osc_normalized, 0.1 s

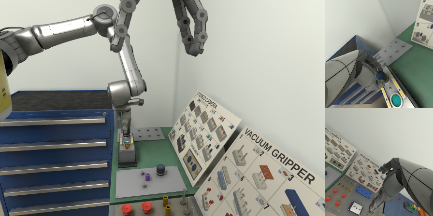R 569 -336 499, 0 0 -100, 100 0 0, 104, tips 9 -10 133, 25 112 135, 7 113 135, -11 113 131. L 526 192 109, 0 0 -100, -10 -100 0, 24, tips 15 -29 134, 26 -70 136, 7 -69 135, -11 -46 60. Base. Camera 516 -672 509, 19 93 -32, 98 -19 4

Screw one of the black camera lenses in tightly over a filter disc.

[0.000, 0.000, 0.000, 0.000, 0.000, 0.000, -1.00, 0.000, 0.000, 0.000, 0.000, 0.000, 0.000, 0.000, 0.000, 0.000, 0.000, 0.000, 0.000, 0.000, 0.000, 0.000, 0.000, 0.000, 0.000, 0.83, 0.000, 0.000, 0.000, 0.000, 0.000, 0.000, 0.000, 0.000, 0.000, 0.000, 0.000, 0.000, 0.000, 0.000, 0.000]
